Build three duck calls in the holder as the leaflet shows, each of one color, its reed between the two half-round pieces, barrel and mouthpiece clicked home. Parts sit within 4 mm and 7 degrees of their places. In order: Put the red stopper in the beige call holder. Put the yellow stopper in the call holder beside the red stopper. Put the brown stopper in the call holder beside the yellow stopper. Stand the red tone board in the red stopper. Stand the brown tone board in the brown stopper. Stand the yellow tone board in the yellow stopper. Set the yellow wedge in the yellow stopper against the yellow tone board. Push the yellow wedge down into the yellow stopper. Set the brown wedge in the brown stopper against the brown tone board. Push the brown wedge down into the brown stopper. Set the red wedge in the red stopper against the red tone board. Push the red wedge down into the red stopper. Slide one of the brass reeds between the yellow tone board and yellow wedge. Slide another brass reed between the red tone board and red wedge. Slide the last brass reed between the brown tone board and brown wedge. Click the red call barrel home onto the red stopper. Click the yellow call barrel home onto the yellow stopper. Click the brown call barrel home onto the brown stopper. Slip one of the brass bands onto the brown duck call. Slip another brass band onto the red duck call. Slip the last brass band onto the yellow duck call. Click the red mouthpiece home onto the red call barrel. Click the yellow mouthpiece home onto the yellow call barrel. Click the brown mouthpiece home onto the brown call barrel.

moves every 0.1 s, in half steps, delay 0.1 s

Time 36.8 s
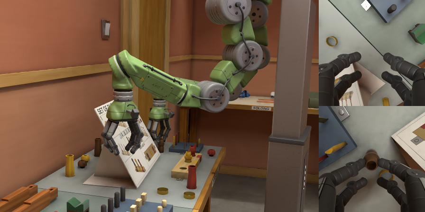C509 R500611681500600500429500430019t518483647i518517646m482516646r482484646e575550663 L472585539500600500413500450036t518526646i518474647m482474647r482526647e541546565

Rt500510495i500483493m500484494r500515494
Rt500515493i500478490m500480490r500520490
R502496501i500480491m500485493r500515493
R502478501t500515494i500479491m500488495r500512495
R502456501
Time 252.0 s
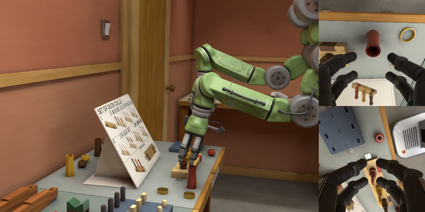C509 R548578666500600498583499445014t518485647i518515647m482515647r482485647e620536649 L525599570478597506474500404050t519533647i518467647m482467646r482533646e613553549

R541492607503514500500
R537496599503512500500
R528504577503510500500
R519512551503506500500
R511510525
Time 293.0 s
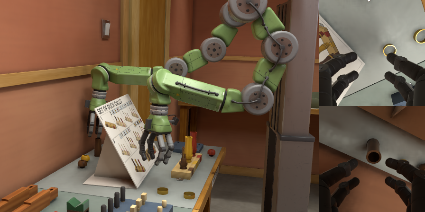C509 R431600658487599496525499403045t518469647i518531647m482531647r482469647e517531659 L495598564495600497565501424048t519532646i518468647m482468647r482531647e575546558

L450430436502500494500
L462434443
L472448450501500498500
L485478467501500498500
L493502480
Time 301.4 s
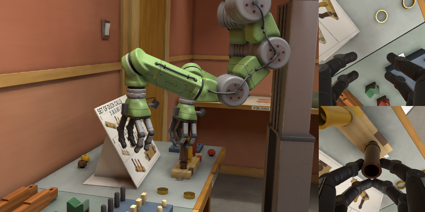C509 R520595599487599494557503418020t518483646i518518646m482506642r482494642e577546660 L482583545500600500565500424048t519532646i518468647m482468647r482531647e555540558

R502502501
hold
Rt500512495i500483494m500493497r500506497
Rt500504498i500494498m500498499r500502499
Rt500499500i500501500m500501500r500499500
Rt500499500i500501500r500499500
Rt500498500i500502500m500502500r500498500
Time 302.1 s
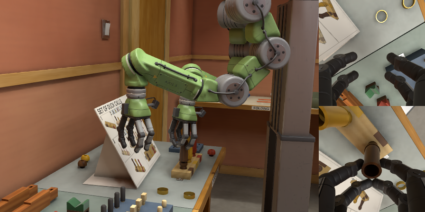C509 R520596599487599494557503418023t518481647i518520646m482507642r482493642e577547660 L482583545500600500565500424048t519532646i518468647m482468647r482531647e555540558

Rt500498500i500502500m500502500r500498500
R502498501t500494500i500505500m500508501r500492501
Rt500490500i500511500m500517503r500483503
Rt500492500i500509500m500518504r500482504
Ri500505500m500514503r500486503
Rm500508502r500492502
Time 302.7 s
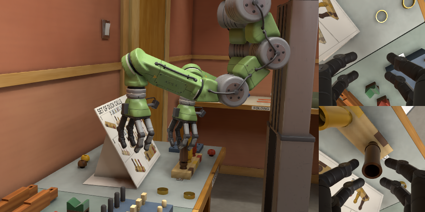C509 R520596599487599494557503418043t518471647i518530646m482524645r482476645e577547660 L482583545500600500565500424048t519532646i518468647m482468647r482531647e555540558

hold
Rr500498500
Rm500501500
R502502501m500501500r500499500
R503514502496500502500
R504528501494500505500
R504538501491500509500
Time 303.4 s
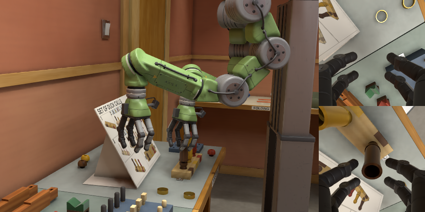C509 R520597599487599493557502418044t518470647i518530646m482530647r482471646e578547661 L482583545500600500565500424048t519532646i518468647m482468647r482531647e555540558

R503538502491500509500
R505534504492500507500
R503524502
R502514501
hold
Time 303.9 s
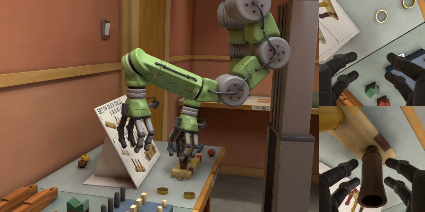C509 R520606599481597488557501418044t518470647i518530646m482530647r482470646e582549666 L482583545500600500565500424048t519532646i518468647m482468647r482531647e555540558

hold
hold
Rt500506500i500495500m500494500r500505500
Rt500511500i500489500m500489500r500511500
Rt500512500i500488500m500488500r500512500
Rt500507500i500488500m500489500r500511500
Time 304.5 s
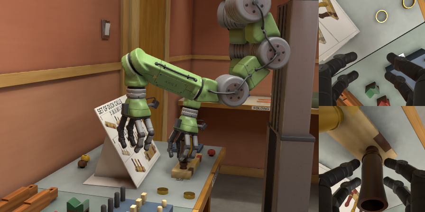C509 R520607599481597488557500418035t518476647i518526647m482525647r482474647e582549666 L482583545500600500565500424048t519532646i518468647m482468647r482531647e555540558

Rt500499500i500501500m500495500r500505500
Rt500508497i500490496m500492497r500507497
Rt500522491i500471487m500475488r500524488
Rt500534482i500455474m500462474r500538475
R503504502t500536479i500452469m500464473r500536474
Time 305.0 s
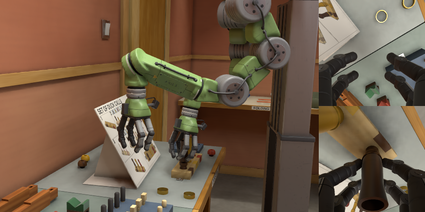C509 R520607599481597488557501418026t518480647i518522646m482509644r482491643e582549666 L482583545500600500565500424048t519532646i518468647m482468647r482531647e555540558

R505512504t500536479i500451468m500468476r500532477
R506520505t500535480i500451469m500469478
R506526505
R506526505t501534481
hold
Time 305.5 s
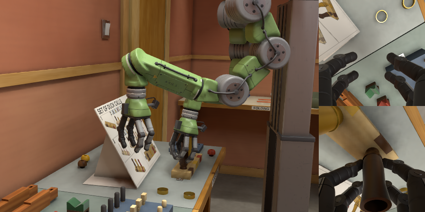C509 R520609599481597487557500418024t517482646i518522646m482504641r482495641e582550666 L482583545500600500565500424048t519532646i518468647m482468647r482531647e555540558

R505516506
R503506502
R502498501
R502494501
R503492500
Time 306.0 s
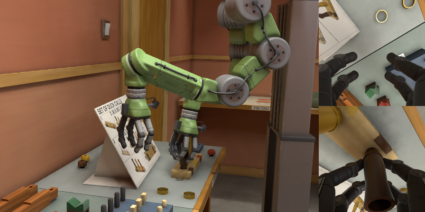C509 R520608599482597487557500418022t518484645i518521646m482505641r482495641e582550666 L482583545500600500565500424048t519532646i518468647m482468647r482531647e555540558

hold
hold
hold
hold
hold
hold
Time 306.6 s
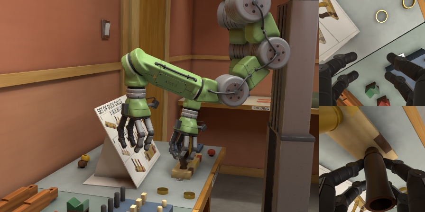C509 R520608599481597487557500418022t518484645i518522647m482505641r482495641e582550666 L482583545500600500565500424048t519532646i518468647m482468647r482531647e555540558

R502494501
hold
hold
hold
R499500504494498495500
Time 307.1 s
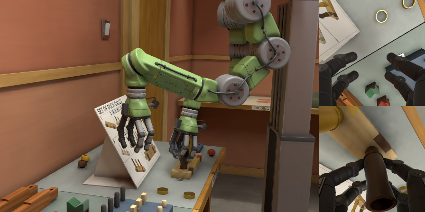C509 R520607599481597487557500418022t518484645i518522647m482505641r482495641e582549666 L482583545500600500565500424048t519532646i518468647m482468647r482531647e555540558

R495502506487496491500
R498504506
R500504503
R502506501498500499500
R502506501
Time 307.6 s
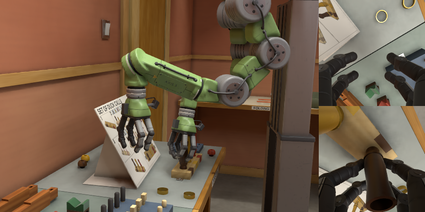C509 R520608600486597481558493419022t518484645i518522647m482505641r482495641e583550666 L482583545500600500565500424048t519532646i518468647m482468647r482531647e555540558

hold
hold
Rt500532482i501451467r500531478
hold
R502502501
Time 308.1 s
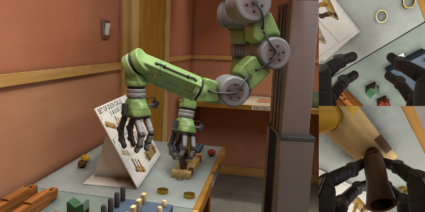C509 R520608600486597481558492419022t518484645i518522647m482505641r482495641e583550666 L482583545500600500565500424048t519532646i518468647m482468647r482531647e555540558

R502504501
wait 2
Rt500517493i501472488m500483491r500517491
Rt501500500i500499500m500499500r500501500
Rt500499500i500501500m500501500r500499500
Rt500498500i500501500
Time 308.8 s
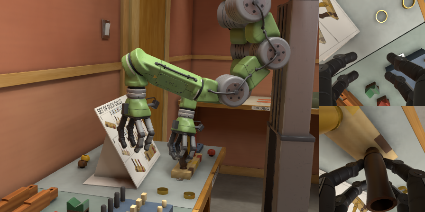C509 R519608600486597481558492419023t518483645i518522647m482505642r482494642e583550666 L482583545500600500565500424048t519532646i518468647m482468647r482531647e555540558

Rt500498500i500502500m500501499r500499499
Rt500498500i500501500m500502500r500498500
Rt500490501i500507500m500515503r500486503
Rt500484501i500511499m500521504r500480504
Rt500487501i500511499m500520504r500480504
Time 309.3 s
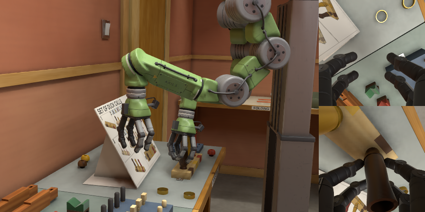C509 R520609600486597481558492419033t518478646i518528647m482510643r482490642e583550666 L482583545500600500565500424048t519532646i518468647m482468647r482531647e555540558

Rt500495500i500504499m500513502r500487502
Ri500498500m500507501r500493501
Ri500496500
Rt500501500
Ri500498500r500499500
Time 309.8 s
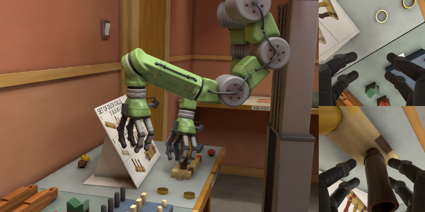C509 R520609600486597481558492419050t518467646i518534646m482531647r482469646e583550666 L482583545500600500565500424048t519532646i518468647m482468647r482531647e555540558

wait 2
Rr500499500
hold
R503496500
R503490500
R502472501
R502448501
R502426501
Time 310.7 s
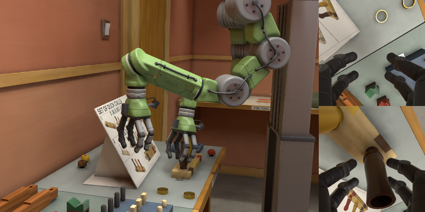C509 R520606600486597481558492419049t518468646i518532646m482531647r482468646e583549666 L482583545500600500565500424048t519532646i518468647m482468647r482531647e555540558

R502412501
R500406507503500500500
R493402520504498498500
R481410540505494496500
R466426567509492494500
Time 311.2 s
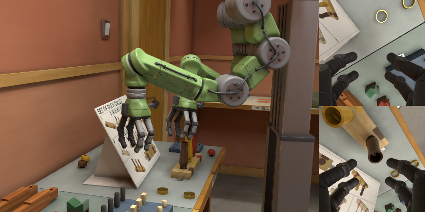C509 R519584602486597482558493419048t518468646i518532646m482531647r482468646e581545664 L482583545500600500565500424048t519532646i518468647m482468647r482531647e555540558

R456450587512488494500e490456483
R452470596513486492500
R448486601514484491500
R446496604517482490500
R446502604514480491500
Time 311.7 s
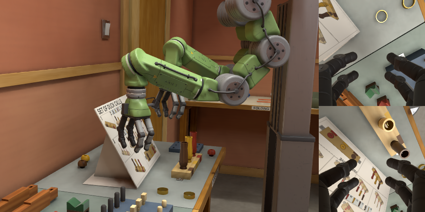C509 R508572623494599489567496425048t518468646i518532646m482531647r482468646e578535659 L482583545500600500565500424048t519532646i518468647m482468647r482531647e556539558

R444506603513480492500
R444506603512480494500
R446500604511480495500
R452484603508480496500
R461462600504478498500e452474512
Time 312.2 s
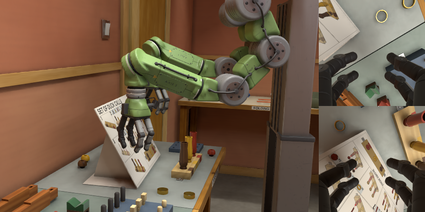C509 R493573650503600499579497438048t518468646i518532646m482531647r482468646e566528657 L482583545500600500565500424048t519532646i518468647m482468647r482531647e556539558

R474454590502480501500e462478514
R485460575500484503500e474482516
R492490561500486503500e483496513
R497528548499488502500
R498566536498486503500
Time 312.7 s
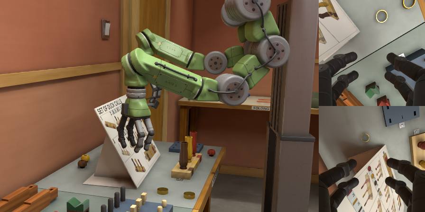C509 R486565671503600500588497452048t518468646i518532646m482531647r482468646e558523660 L482583545500600500565500424048t519532646i518468647m482468647r482531647e556539558

R500592524496484505500
R501610516495482506500
R502614511495484506500
R502614507497486508500
R503610502498486506500
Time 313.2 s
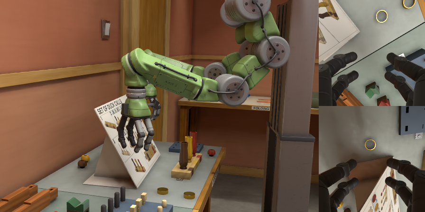C509 R486589678501600496594498465048t518468646i518532646m482531647r482468646e559536662 L482583545500600500565500424048t519532646i518468647m482468647r482531647e556540558

R503596500499488504500
R500572500500492503500
R500546500500496503500
hold
R503504500
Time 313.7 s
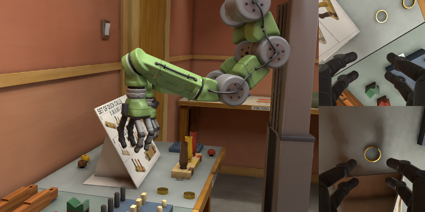C509 R485611678499600495596500474048t518468646i518532646m482531647r482468646e561543662 L482583545500600500565500424048t519532646i518468647m482468647r482531647e556540558

hold
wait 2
R501498498
hold
R501498498
hold
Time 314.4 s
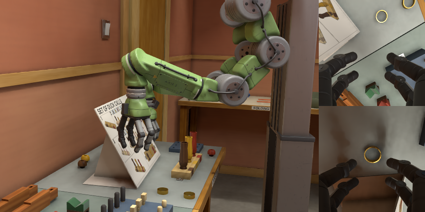C509 R486611678498600495596500474048t518468646i518532646m482531647r482468646e561543661 L482583545500600500565500424048t519532646i518468647m482468647r482531647e556540558

hold
R503522500t500502500i500498500m500499500r500502500
R504546498t500505499i500492499m500492498r500508499
R504552498t500501500i500498500m500499500r500502500
R503540500t500506499i500491498m500490498r500509498
R502522501t500499501i500502501m500503501r500497501
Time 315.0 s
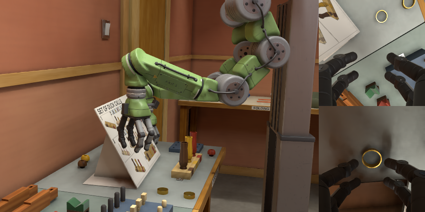C509 R486619678499600495596500474041t518471646i518528646m482527646r482473646e561545661 L482583545500600500565500424048t519532646i518468647m482468647r482531647e556540558

Rr500497501
hold
Ri500504500
Rt500503500i500498500m500497500r500503500
Rt500505500i500496500m500495500r500505500
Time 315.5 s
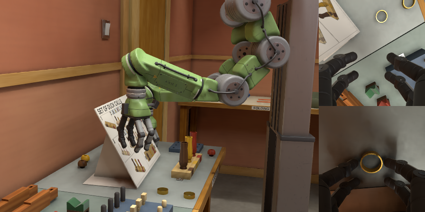C509 R486621678498600495596500474042t518470647i518528646m482530647r482470647e560546662 L482583545500600500565500424048t519532646i518468647m482468647r482531647e556540558

Rt500505500r500505500
Rt500505500i500496500m500495500r500505500
Rt500502500i500498500m500498500r500503500
Rt500506498i500491498m500492498r500508498
Rt500510497i500485496m500487496r500513496
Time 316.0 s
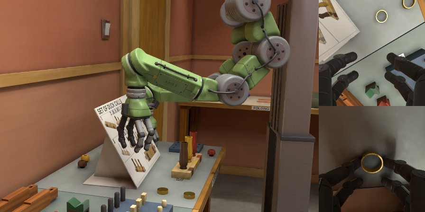C509 R486621678498600495596500474034t518476647i518526646m482524647r482477647e560546662 L482583545500600500565500424048t519532646i518468647m482468647r482531647e556540558

Rt500511496i500483495m500486495r500514495
R503496500t500513496i500481494m500488496r500512496
R503476502i500482495m500494498r500506498
R506452505501502498500t500510498i500485496m500499501r500500501
R516424509502504497500t500508498i500488497m500505502r500495502
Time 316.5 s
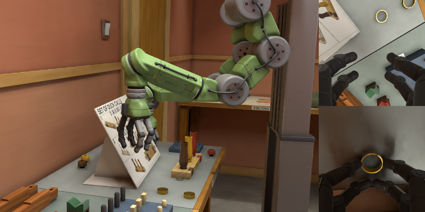C509 R486620678498600495596500474031t518477646i518524646m482508641r482492642e561545661 L482583545500600500565500424048t519532646i518468647m482468647r482531647e556540558

R525404510506506495500t500506499i500491498m500507503r500493503
R532394504511508491500t500505499i500493499m500508503r500492503
R537396490514510488500t500504499i500494499m500507502r500493502
R540410465513510485500t500504499i500495499m500505501r500495501
R541428441515510483500t500503499i500495499m500504501r500496501
